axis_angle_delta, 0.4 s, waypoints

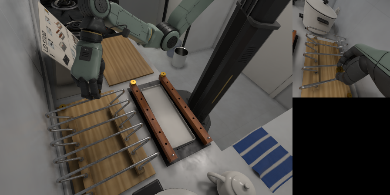R 555 466 190, 1 1 -100, 12 99 1, 17, tips 19 39 148, 31 75 150, 8 74 149, -14 51 67. Base. Camera 399 814 620, -4 -62 -79, -99 -6 9

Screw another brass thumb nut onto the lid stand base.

position: -14.3 2.5 -1.9; rotation: -0.01 0.02 1.00 24.3; gripper: 0.1; thumb: 0.2 2.0 -0.7; index: -0.2 -1.2 -0.4; middle: 0.0 -0.9 -0.4; ring: 0.0 -0.1 0.1
base: 0.0 0.0 0.0
